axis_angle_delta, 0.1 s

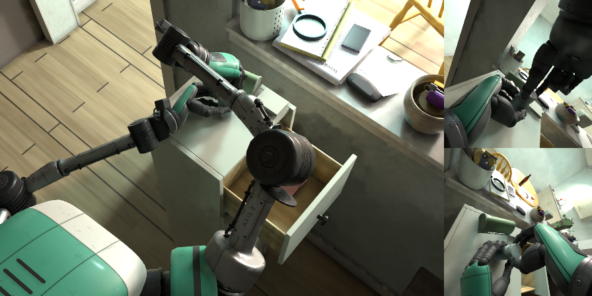R 502 -292 292, -16 -9 -98, 40 -92 2, 26, tips 15 26 124, 24 67 125, 6 66 125, -10 43 56, -22 42 51. L 503 -293 246, 0 -96 -27, -100 0 0, 28, tips 15 -25 124, 21 -67 125, 4 -68 125, -12 -68 121, -28 -64 109. Camera -207 -237 1274, 49 -3 -87, -7 -100 0

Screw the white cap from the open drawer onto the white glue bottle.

right position: -0.1 0.0 0.0; rotation: -0.03 -0.01 -1.00 5.8; gripper: 1.1; thumb: 0.5 3.7 -1.5; index: -0.3 -2.2 -0.8; middle: -0.1 -1.7 -0.8; ring: 0.0 0.0 0.0; little: 0.1 0.0 0.0
left position: 0.0 0.0 0.0; gripper: 1.3; thumb: 0.0 -3.5 -1.4; index: -0.1 2.0 -0.7; middle: 0.0 1.0 -0.4; ring: 0.0 0.6 -0.2; little: 0.0 0.0 0.0
